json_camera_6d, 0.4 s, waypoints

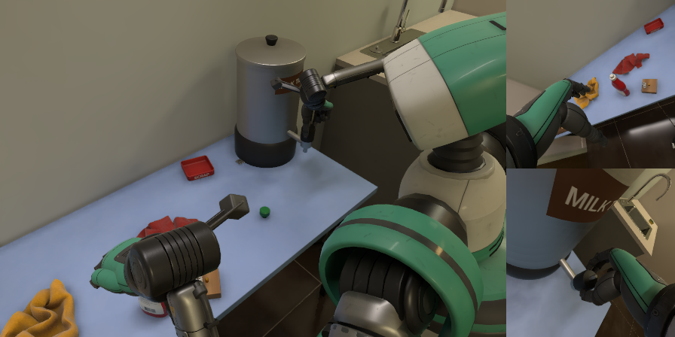R 168 -122 1105, -3 76 65, 39 -59 71, 41, tips 15 18 125, 24 74 126, 6 74 125, -10 40 67, -21 39 59. L -146 176 515, -3 76 65, 77 43 -47, 96, tips 15 12 123, 21 -106 124, 4 -106 125, -13 -107 122, -28 -104 102. Base. Camera 801, 3 -76 -65
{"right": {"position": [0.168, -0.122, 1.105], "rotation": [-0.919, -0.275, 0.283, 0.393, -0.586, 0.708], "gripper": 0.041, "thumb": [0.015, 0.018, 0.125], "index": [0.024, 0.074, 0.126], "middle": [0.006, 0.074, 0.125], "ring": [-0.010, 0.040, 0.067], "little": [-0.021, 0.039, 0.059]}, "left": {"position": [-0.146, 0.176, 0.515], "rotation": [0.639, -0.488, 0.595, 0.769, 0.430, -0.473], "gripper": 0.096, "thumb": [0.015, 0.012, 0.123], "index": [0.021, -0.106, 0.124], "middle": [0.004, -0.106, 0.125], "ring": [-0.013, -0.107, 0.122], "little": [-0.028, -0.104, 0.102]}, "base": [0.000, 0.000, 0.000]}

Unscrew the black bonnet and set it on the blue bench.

{"right": {"position": [0.169, -0.122, 1.105], "rotation": [-0.919, -0.275, 0.283, 0.393, -0.586, 0.708], "gripper": 0.020, "thumb": [0.019, 0.056, 0.111], "index": [0.021, 0.052, 0.119], "middle": [0.005, 0.054, 0.118], "ring": [-0.010, 0.040, 0.064], "little": [-0.021, 0.039, 0.056]}, "left": {"position": [-0.146, 0.176, 0.515], "rotation": [0.639, -0.488, 0.595, 0.769, 0.431, -0.473], "gripper": 0.096, "thumb": [0.015, 0.012, 0.123], "index": [0.021, -0.106, 0.124], "middle": [0.004, -0.106, 0.125], "ring": [-0.013, -0.107, 0.122], "little": [-0.028, -0.104, 0.102]}, "base": [0.000, 0.000, 0.000]}
